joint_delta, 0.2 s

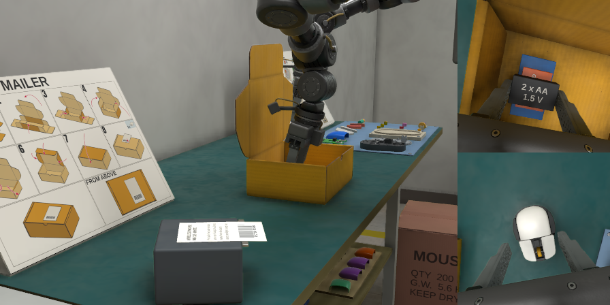R joints 92 48 -117 86 -51 -2 -70, 602 -393 128, 24 8 -97, 33 -94 0, 70. L joints 83 -6 -118 91 -64 -22 5, 478 -8 56, 26 -1 -97, -3 -100 0, 63. Torso joints 901. Base. Camera 86 1289 379, 39 -90 -20, -92 -39 -1

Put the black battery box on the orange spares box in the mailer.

R485494500487511497499538 L499499499497501500498518 B500500500
